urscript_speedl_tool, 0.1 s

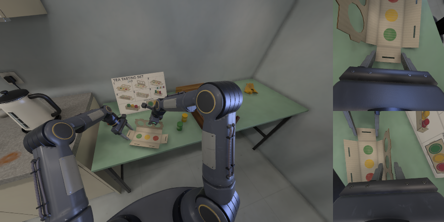R -108 562 499, -42 86 28, 13 -25 96, 31. L -260 652 458, 49 87 -7, -14 0 -99, 72. Camera 670, 0 69 73, 100 0 0

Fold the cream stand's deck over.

speedl(in_tool([0.015, 0.166, 0.010, 0.62, 0.08, 0.25]), a=5) # right
rq_move(105) # right
speedl(in_tool([0.000, 0.000, 0.000, 0.00, 0.00, 0.00]), a=5) # left
rq_move(114) # left
